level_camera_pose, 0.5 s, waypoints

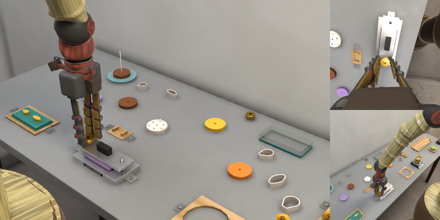R -207 673 1023, 0 100 0, -54 0 -84, 31. Base. Camera 737, -1 51 86, 100 3 0
R448668506500600500446500416031 B500500500

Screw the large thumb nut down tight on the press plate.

R448669506500600500400500496042
